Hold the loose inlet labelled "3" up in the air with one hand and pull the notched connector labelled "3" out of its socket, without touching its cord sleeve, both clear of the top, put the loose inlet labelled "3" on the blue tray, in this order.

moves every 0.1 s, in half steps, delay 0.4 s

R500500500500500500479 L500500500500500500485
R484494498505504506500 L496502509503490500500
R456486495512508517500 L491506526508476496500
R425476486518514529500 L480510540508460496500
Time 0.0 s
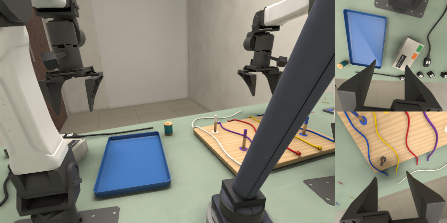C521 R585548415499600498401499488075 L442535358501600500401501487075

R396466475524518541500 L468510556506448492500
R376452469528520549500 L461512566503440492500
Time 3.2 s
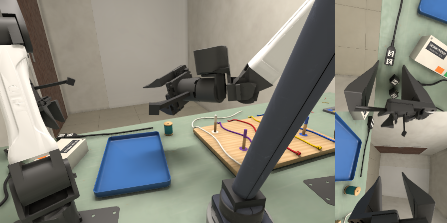C521 R484530380430510571479403493054 L405559393517599504524500403060

L475584504
L480584497497496508500
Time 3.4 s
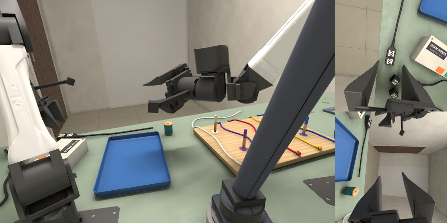C521 R484529380431509572480402493054 L405559393516599505524501403060

L486580492
L492572487493496502500
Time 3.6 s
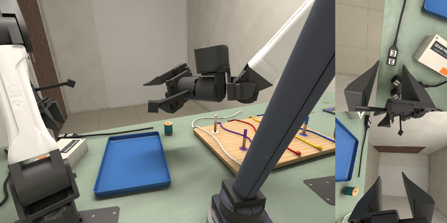C521 R484529380431509572480402493054 L404562394514599507524503403060

L495558486
L496544489
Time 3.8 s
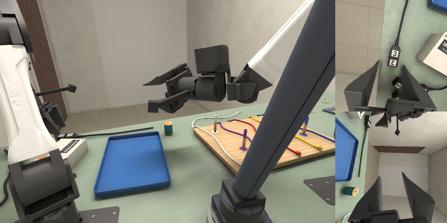C521 R484529380431509572480402493054 L403566394512599507524504403060

L493532492496496499500
hold
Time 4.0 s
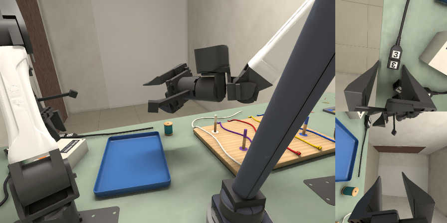C521 R484529380431509572480402493054 L403570394512599507524504403060

L495524494496496499460
L495522494496496499460
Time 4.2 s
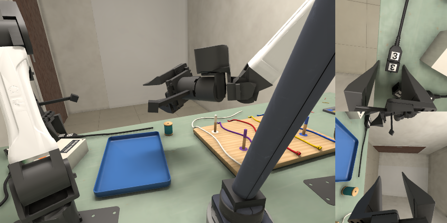C521 R484529380431509572480402493054 L403573393511599506524503403060

L495522494496496499460
L495522494496496499468
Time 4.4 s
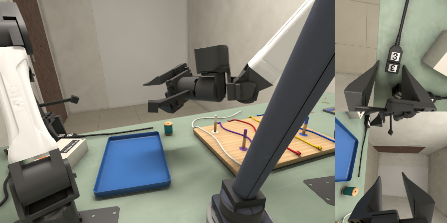C521 R484529380431509572480402493054 L403574393511599506524504403060

hold
hold
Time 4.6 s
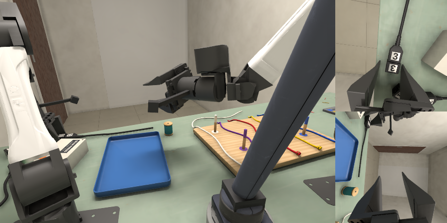C521 R484529380431509572480402493054 L403574393511599506524503403043

L496520495
R489478504502504511500 L504492495498498496500
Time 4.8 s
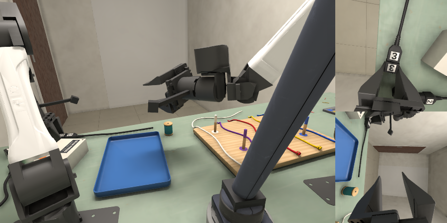C521 R484529380431509572480402493054 L403574393511599506524503403030

R485474506503504512500 L515448494500500490500
R480472507504504515500 L526406489501500486500
R475474506505504516500 L535368484500500480500
R471476506506504515500 L535342486503498480500
R468478506508506516500 L530328490509496482500
R464480505509506514500 L533330500514492485500
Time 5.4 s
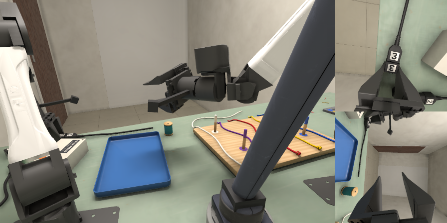C521 R484528380431508572481402492054 L403574393512599506524503403030

R459482504508506516500 L538342513516488489500
R456484505509506514500 L556364515516484492500
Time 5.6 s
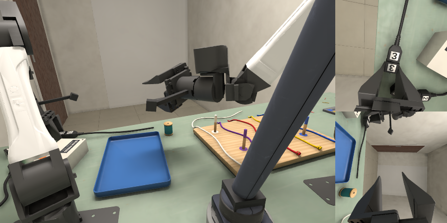C521 R483528381432506573482402492054 L405570392515599504524500403030

R455486504508506516500 L579386512514480491500
R455490504509506514500 L600408510513478492500
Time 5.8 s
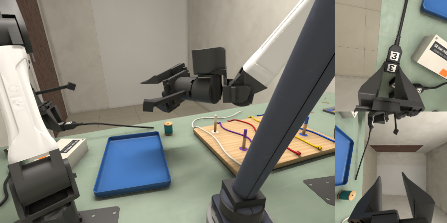C521 R482528381432504573484402491054 L406560393518598505524501403030

R455492506508506513500 L617426520516480495500
R458496506508506513500 L630448517516478495500
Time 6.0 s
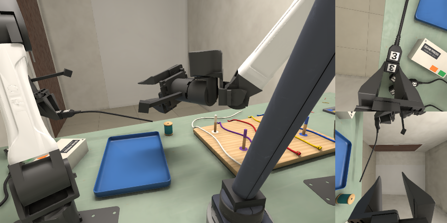C521 R479528382433502574486401490054 L406550393519598509525504403030

R461496506 L630468517515478496500
R465496504506506512500 L626480512514478498500
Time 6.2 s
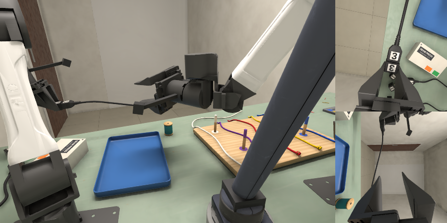C521 R477528382433500575488401489054 L409543394519597512529506404030

R469498502 L624484505512482501500
R473498500 L614486501513488502500
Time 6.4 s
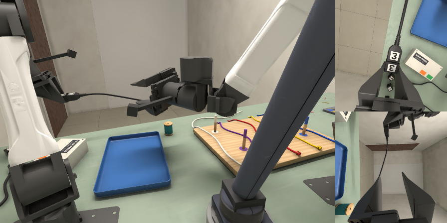C521 R474529382434498575490401488054 L416537395519597516531509405030

R476498499 L601486495510494503500
R478498499 L571490496509496504500
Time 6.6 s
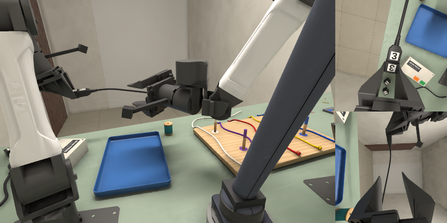C521 R471529383435496576492401488054 L426535395519597517534510406030

R484496498 L538492499
hold
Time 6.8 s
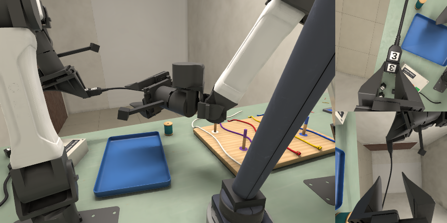C521 R469530383436495576493401487054 L436534395519596519536511407030

hold
hold
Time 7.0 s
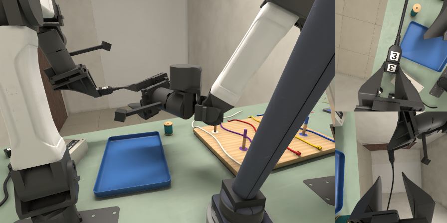C521 R468530383436494577494401487054 L445534394519596521535513407030

hold
hold
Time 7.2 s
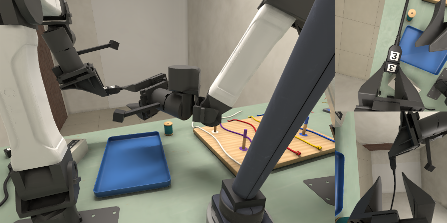C521 R467531383436494577494401487054 L449533393519596522535514407030

hold
R486508515494504501500
